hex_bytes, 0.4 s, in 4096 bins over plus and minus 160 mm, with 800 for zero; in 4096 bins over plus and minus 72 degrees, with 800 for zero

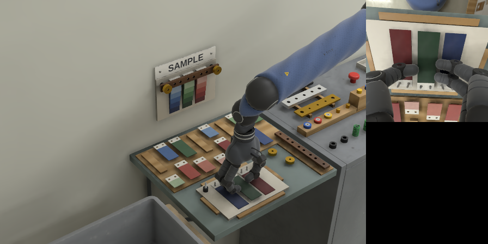R 170 1208 1393, 0 100 0, -81 0 -58, 32, tips 0 -28 158, 15 26 160, -15 26 160. Base. Camera 1225, 0 57 82, 100 0 0

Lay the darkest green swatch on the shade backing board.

8077FF80E800800800C0C8007C380680083D80B80082E803800800800
